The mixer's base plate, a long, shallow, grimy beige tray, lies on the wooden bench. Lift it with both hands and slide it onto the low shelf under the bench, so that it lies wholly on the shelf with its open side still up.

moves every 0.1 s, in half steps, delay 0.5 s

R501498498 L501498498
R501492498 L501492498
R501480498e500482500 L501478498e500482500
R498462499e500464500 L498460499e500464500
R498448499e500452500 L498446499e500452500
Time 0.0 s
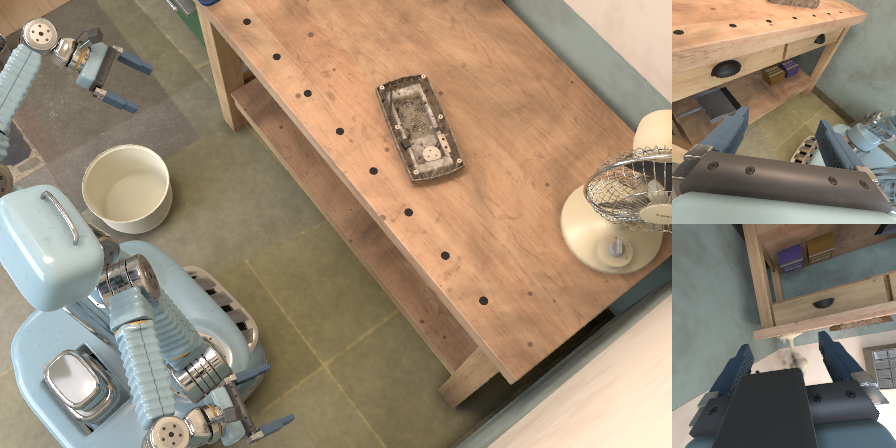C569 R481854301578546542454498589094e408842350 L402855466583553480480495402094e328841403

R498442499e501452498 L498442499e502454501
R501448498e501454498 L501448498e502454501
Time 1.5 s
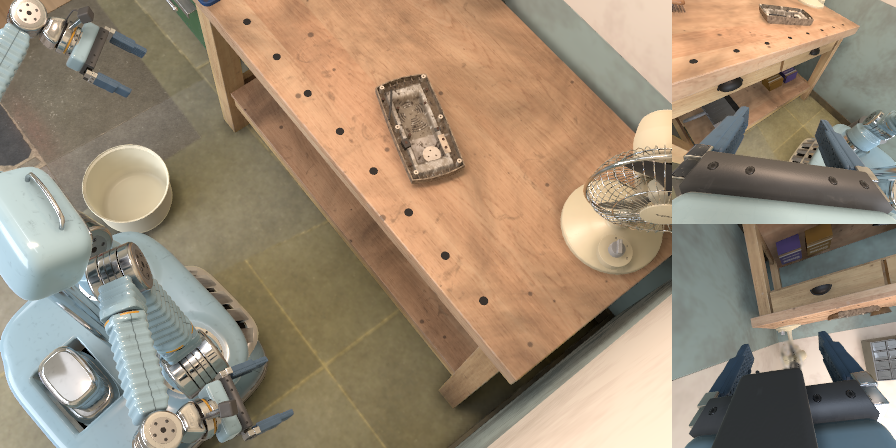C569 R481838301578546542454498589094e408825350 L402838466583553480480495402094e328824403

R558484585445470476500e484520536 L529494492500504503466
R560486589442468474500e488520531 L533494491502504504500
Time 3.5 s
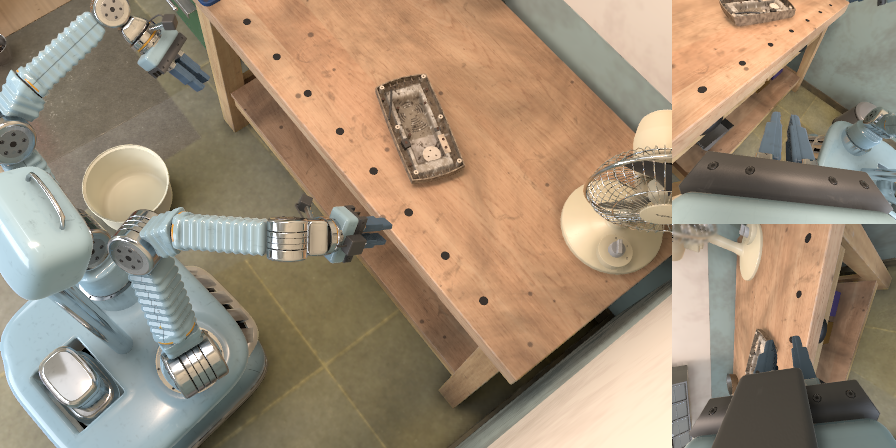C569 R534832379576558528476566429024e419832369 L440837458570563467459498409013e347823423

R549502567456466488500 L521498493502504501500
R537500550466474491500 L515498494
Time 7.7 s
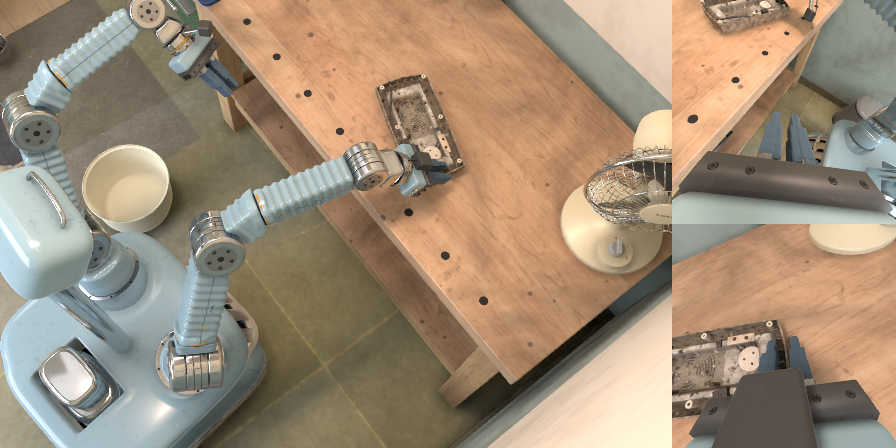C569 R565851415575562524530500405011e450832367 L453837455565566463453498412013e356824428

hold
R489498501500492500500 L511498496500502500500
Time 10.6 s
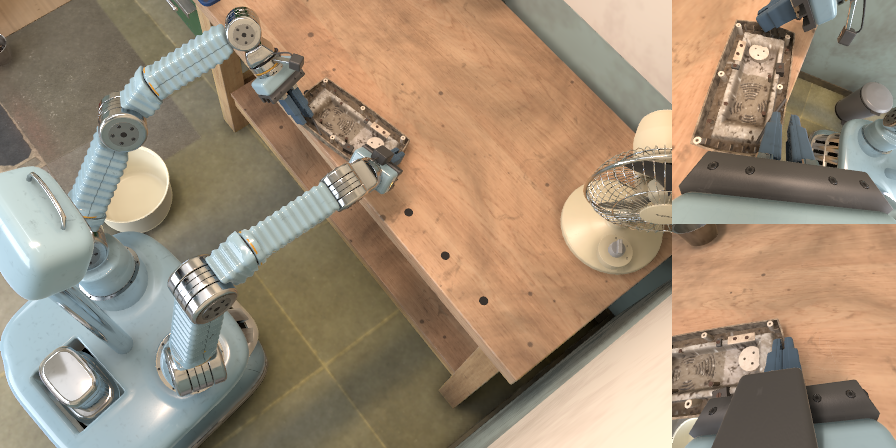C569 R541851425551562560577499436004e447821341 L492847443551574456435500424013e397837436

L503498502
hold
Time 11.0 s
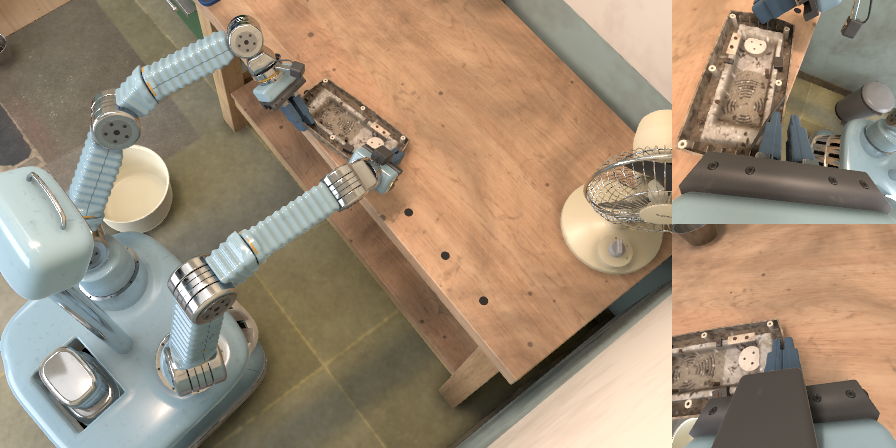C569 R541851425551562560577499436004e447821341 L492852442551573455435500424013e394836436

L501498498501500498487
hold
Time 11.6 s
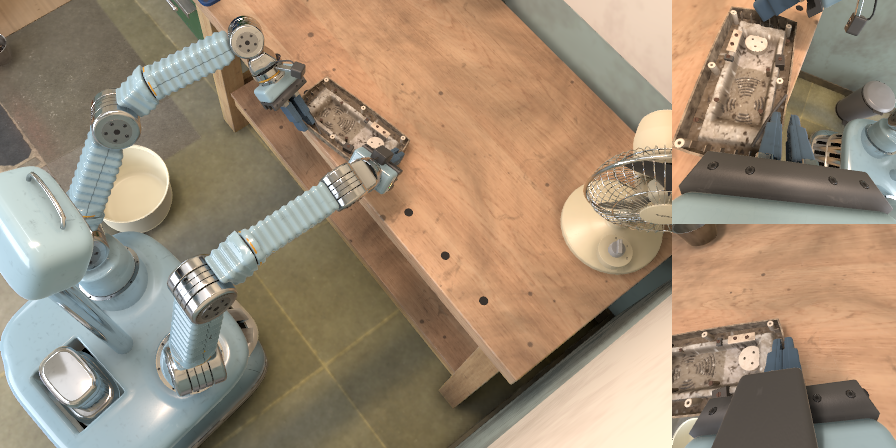C569 R541851425551562560576499435004e447821342 L492853443551573456435500424012e394836437

R494486501 L497482498
R491470498 L492466494
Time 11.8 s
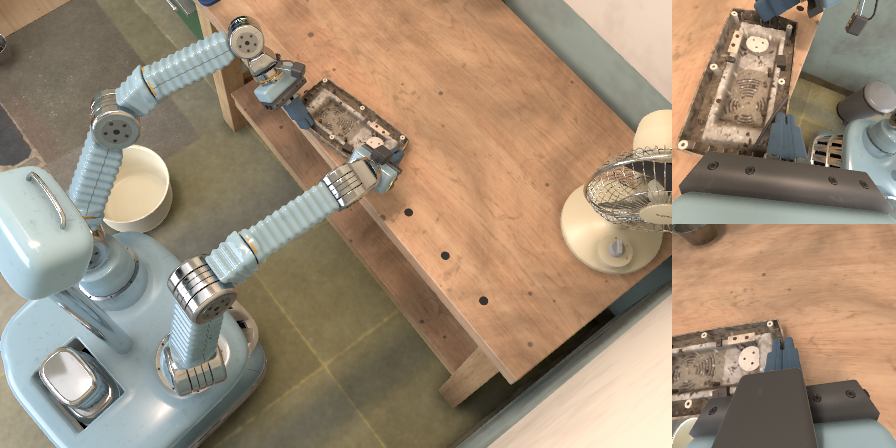C569 R541851425551562560577499436004e447821342 L493853443552573456435500424001e394836437

R481450492 L483448486500500500500
R470440483500498500500 L470440476500498500500
R458442479501496498500 L457444468500496497500
R449452474502494501500 L449454462500496497500
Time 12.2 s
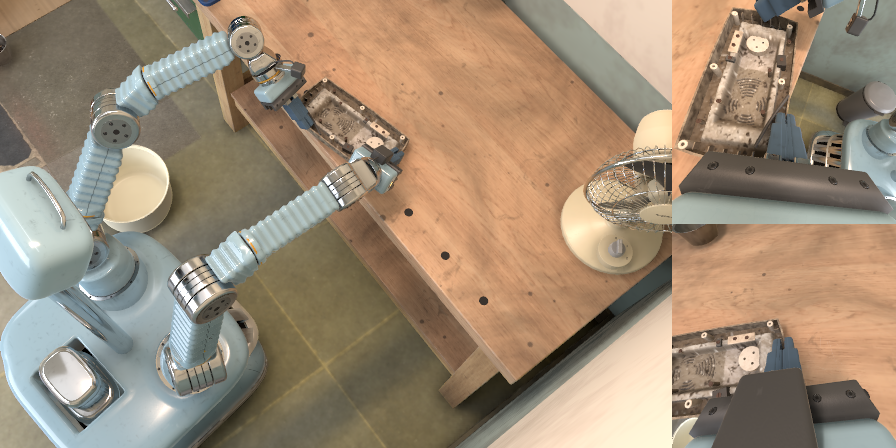C569 R541851425551562560577499436004e447821341 L493853443552573456435500424001e394836437

R444464471502494501500 L443466459498496499500
R444474471502494501500 L444474461500496500500
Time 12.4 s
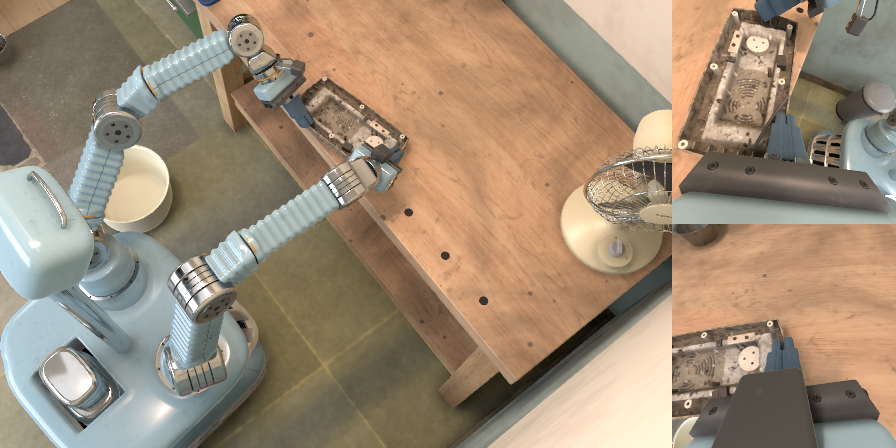C569 R540848425550563560577500436004e446821341 L492849443551574456435500424001e395836436

R453484475 L452482467
R464490481500496500500 L466488475500498500500
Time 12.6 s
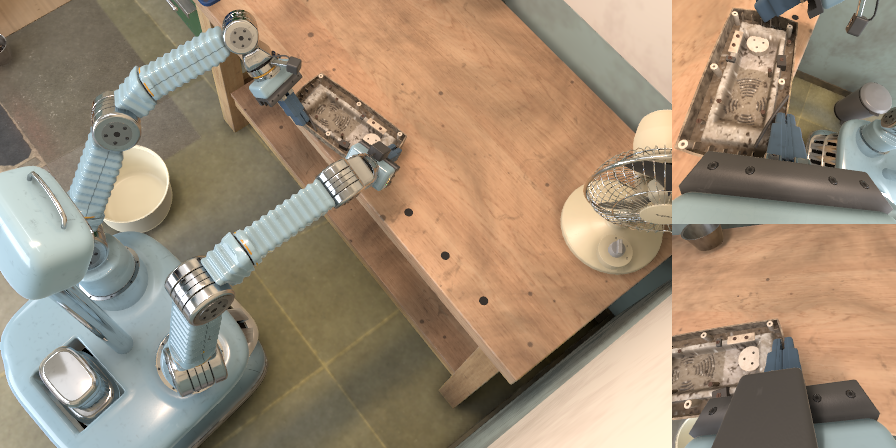C569 R537842423550562560577499436004e444820338 L488843440552574457436500423001e391833434

R480494489 L483494486498500499500
hold
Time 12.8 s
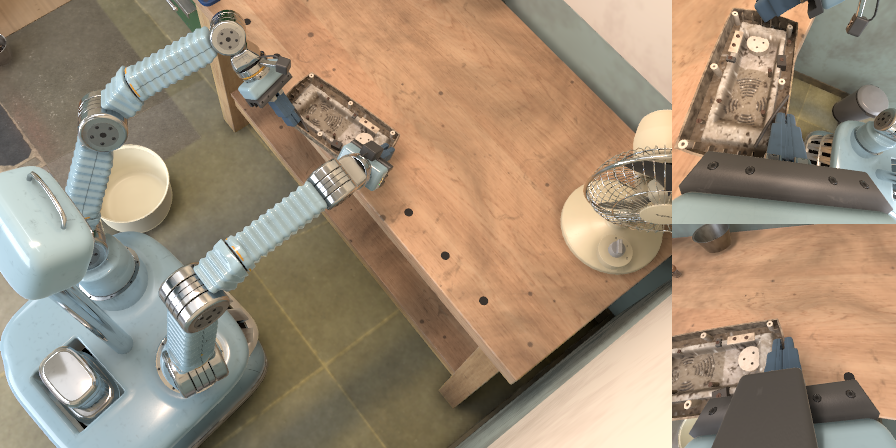C569 R533839421549562561578499438004e443819336 L485840437553574458438500422001e387831432

hold
hold
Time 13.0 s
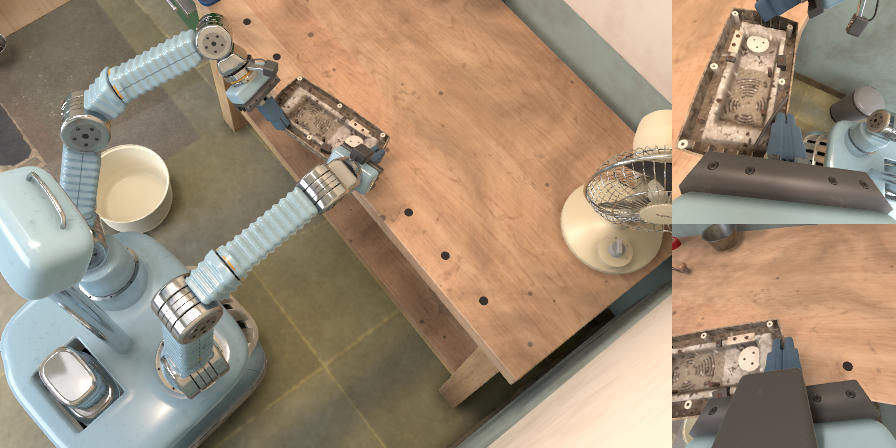C569 R527836417548562562580500440004e439818328 L478837433554574460440500420001e377826429

L500496497
R493496497502498501500 L495496493
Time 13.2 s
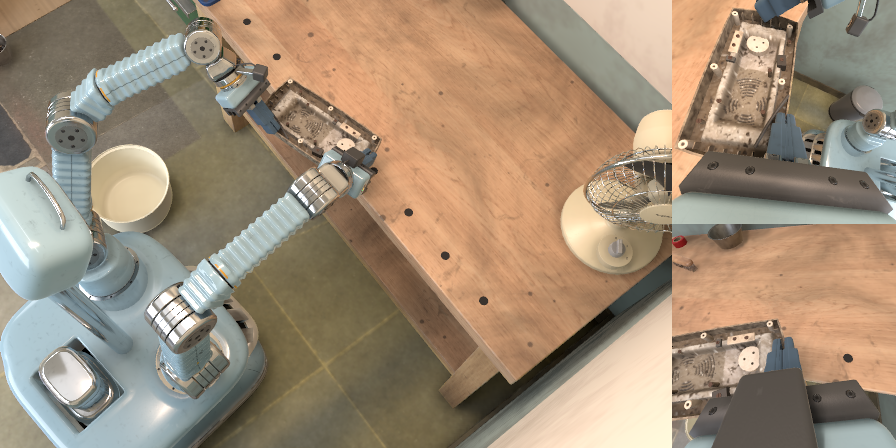C569 R524836416547562563580499440004e438818327 L475837431554574460440500420001e374825428

R485496493 L488496490
R473496486502496501500 L475496480500498500500
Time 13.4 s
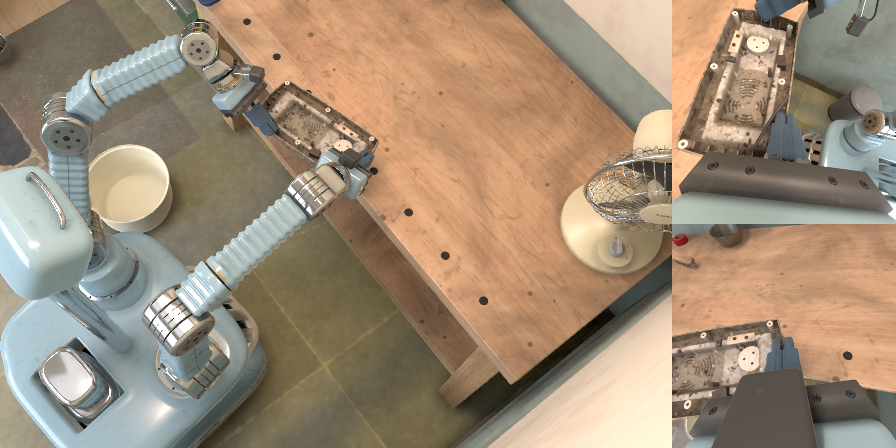C569 R524836416547562563580499440004e438818327 L474837431554574460440500420001e374825428

R461496479 L460496470500496500500
R446498472500494500500 L446498459498494499500
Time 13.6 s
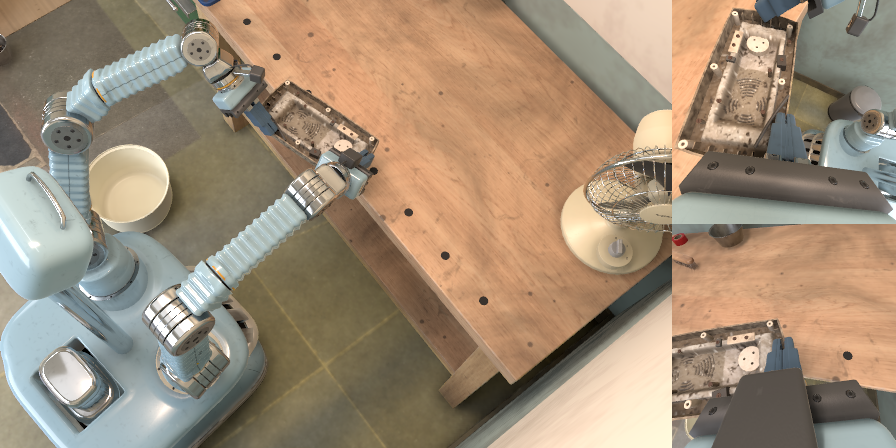C569 R524836416547562562580499440004e438818327 L475837431554574460440500420001e374825428

R433504465500492500500 L432504451498494499500
R426516458500490500500 L422514440500492500500
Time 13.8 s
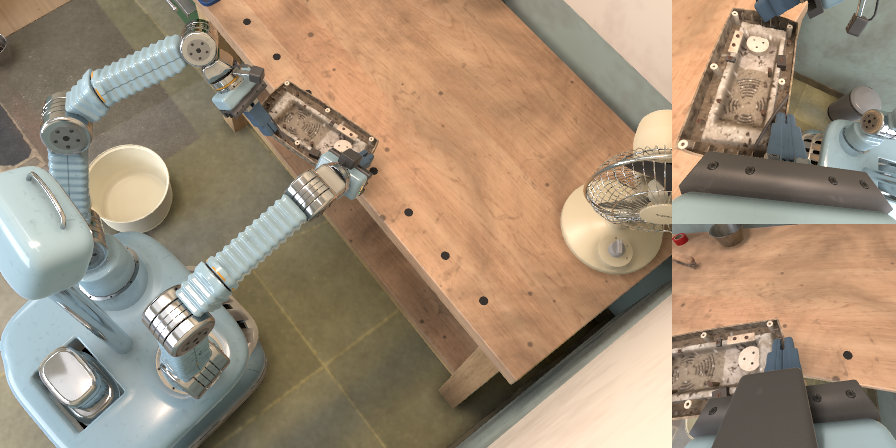C569 R523836415547562563581499441004e438818326 L474837430554574460440500420001e374825428

R418528455500488500500 L416526433500490500500
R424548457500486500500 L420546433500488500500
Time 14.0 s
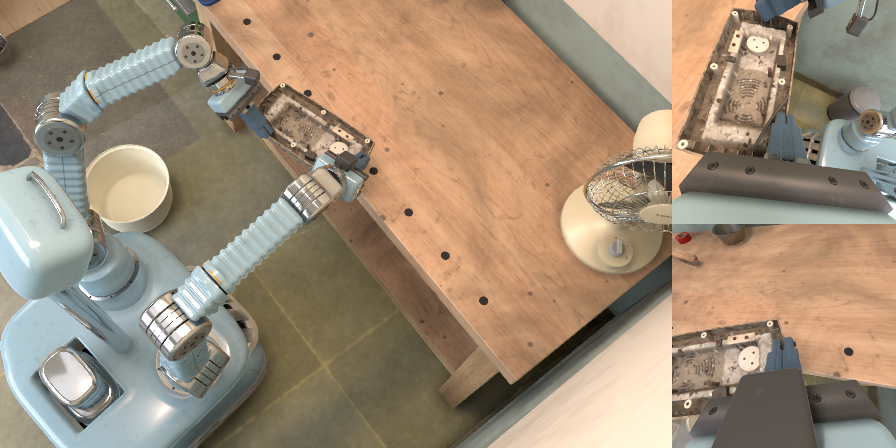C569 R519836413546562564581500442004e435818323 L470837427555574461442500419001e368823426

R436570464500486500500 L432568441498488499500
R459592478499486502500 L457590455500488500500
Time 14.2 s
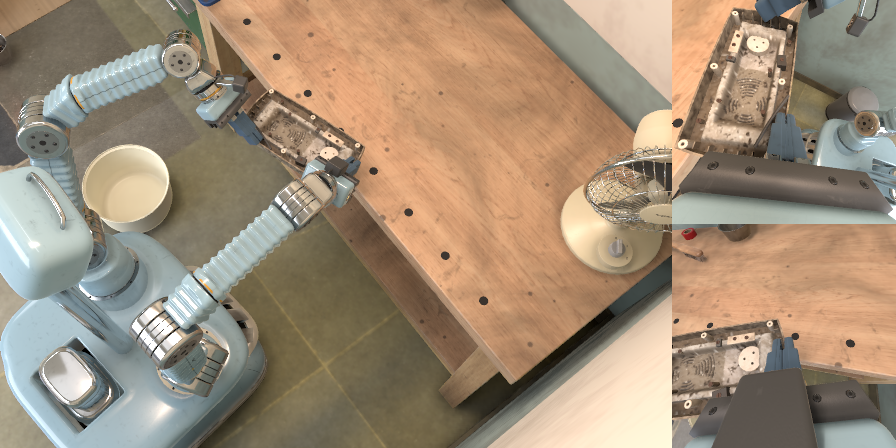C569 R515836411545562564583499444004e433818321 L465837424556574462443500418001e364823424

R482608491499488502500 L479606468500490500500
R502616501500490503500 L501614483500492500500
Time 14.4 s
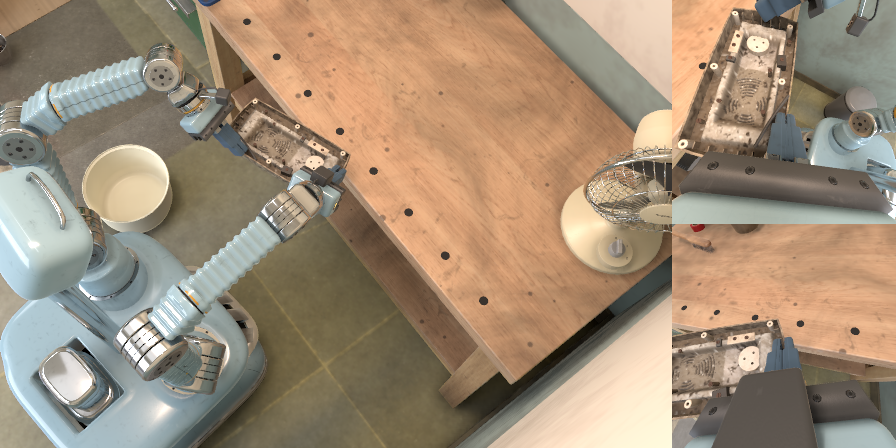C569 R508838407542562566585499447004e427818316 L458839418557574464447500416001e354821421

R515618510500490503500e559498491 L515616494500492500500
R523618516500492500500 L523616500500492500500
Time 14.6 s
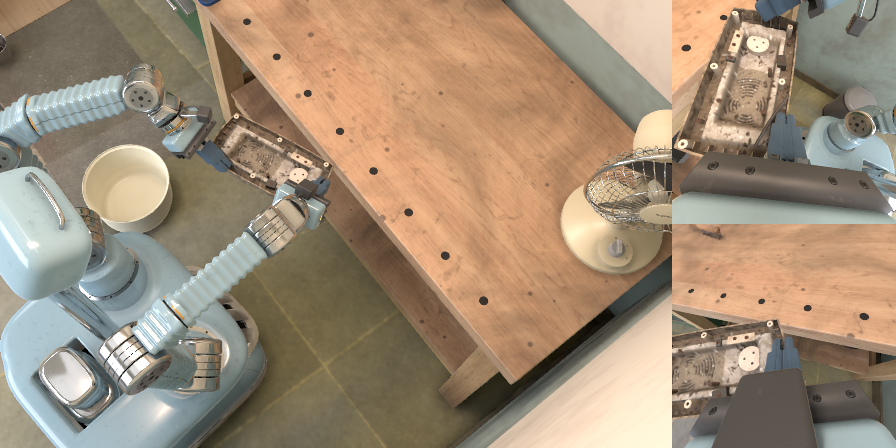C569 R500843403539562568587499451004e420819310 L450845411559574467451500413001e342822416

R526616518500494500500 L526614506502494501500
R526610518500494500500 L527608508502496501500
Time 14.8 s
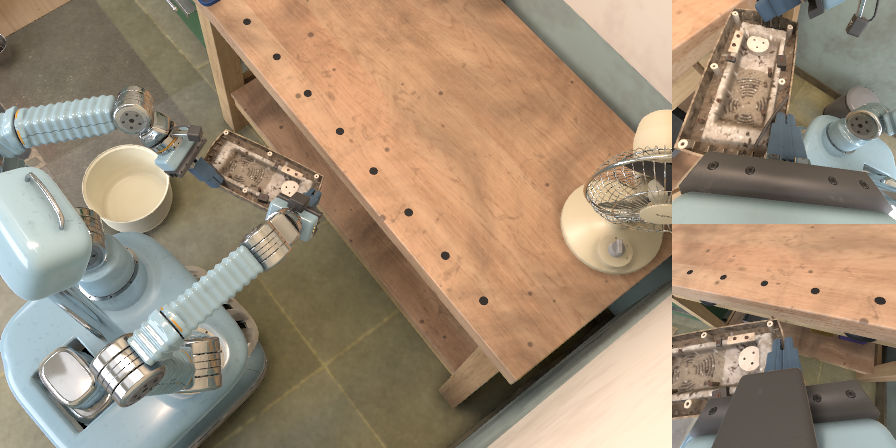C569 R497853401536562570589499455004e418821305 L446855407561573470455500411001e334823412

R526602518 L527602508502496501500
R522582515500496503500 L522582507
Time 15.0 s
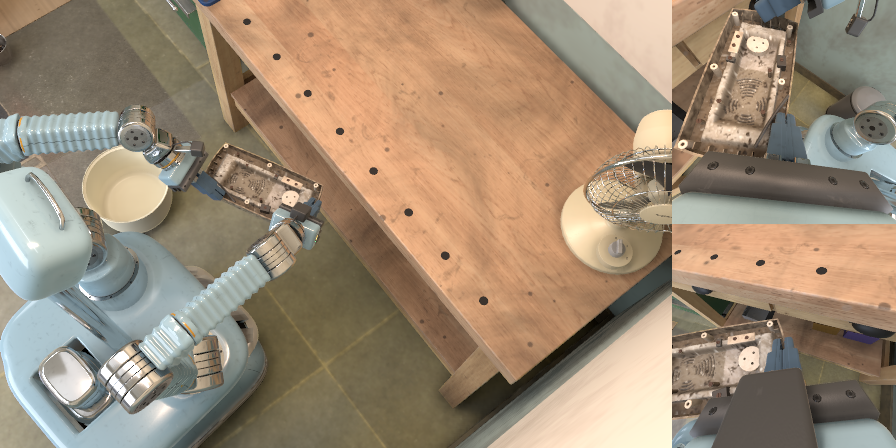C569 R498865401533562571591500458004e421821303 L447867406562573471458500409001e331824411

R512558510500496503500 L513560506
R508538506 L507538503502500501500
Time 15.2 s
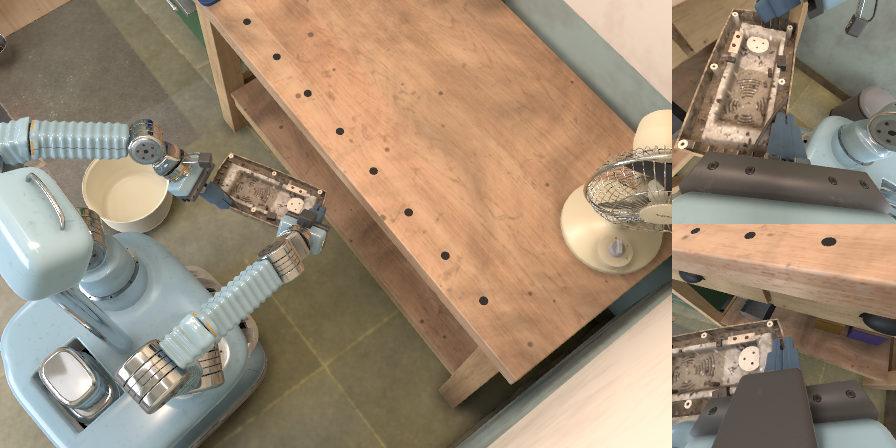C569 R500877403531562572592499461004e429821303 L449879406563573473461500408001e333824412

R503524505500498500500 L504526501
R505518504 L504518501
